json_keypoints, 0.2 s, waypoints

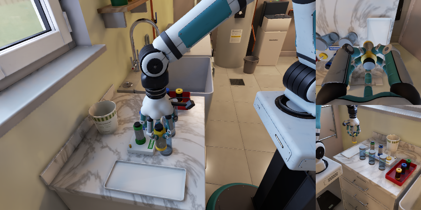R 547 122 221, 0 0 -100, 87 50 0, 33, tips 0 -23 146, 24 -6 146, 15 20 146, -15 20 146, -22 -7 145. Base. Camera 479 557 650, 12 -80 -59, -99 -9 -8
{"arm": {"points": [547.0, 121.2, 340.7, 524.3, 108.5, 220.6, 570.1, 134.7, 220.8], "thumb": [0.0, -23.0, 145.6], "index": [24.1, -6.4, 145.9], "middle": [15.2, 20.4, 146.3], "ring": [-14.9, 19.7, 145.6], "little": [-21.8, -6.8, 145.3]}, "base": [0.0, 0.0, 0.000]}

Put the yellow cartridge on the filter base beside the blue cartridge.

{"arm": {"points": [561.5, 75.7, 360.5, 544.7, 66.0, 240.5, 578.0, 85.1, 240.5], "thumb": [0.0, 7.3, 125.3], "index": [-18.0, 4.6, 112.9], "middle": [-10.6, -14.8, 112.2], "ring": [11.1, -12.3, 113.6], "little": [16.3, 5.3, 114.2]}}
